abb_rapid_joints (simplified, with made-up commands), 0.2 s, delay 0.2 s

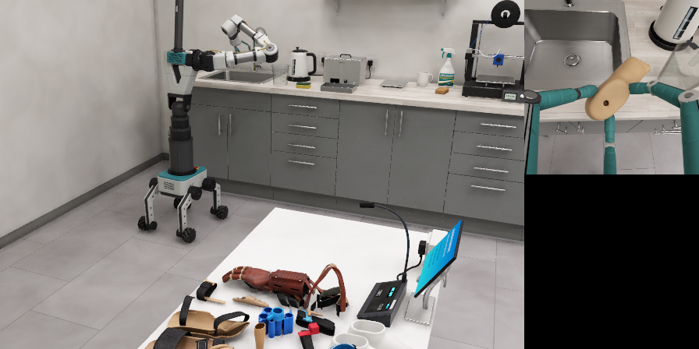R joints 106 61 -57 131 -102 102 -1, 514 -200 383, 71 0 -71, -30 -90 -30, 43, tips 0 -28 199, 26 13 198, -24 11 198. Torso joints 259. Base. Camera -2826 -2099 930, 83 44 -35, 47 -88 0
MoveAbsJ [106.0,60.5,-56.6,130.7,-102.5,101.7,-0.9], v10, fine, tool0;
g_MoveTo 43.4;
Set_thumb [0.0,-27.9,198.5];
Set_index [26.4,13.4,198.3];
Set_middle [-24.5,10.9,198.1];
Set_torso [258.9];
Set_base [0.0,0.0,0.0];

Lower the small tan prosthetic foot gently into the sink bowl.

MoveAbsJ [106.0,60.9,-56.5,130.9,-102.4,101.5,-1.0], v300, fine, tool0;
g_MoveTo 28.4;
Set_thumb [0.0,1.8,189.0];
Set_index [8.0,-11.1,189.4];
Set_middle [-8.9,-11.4,190.2];
Set_base [50.0,66.2,4.1];
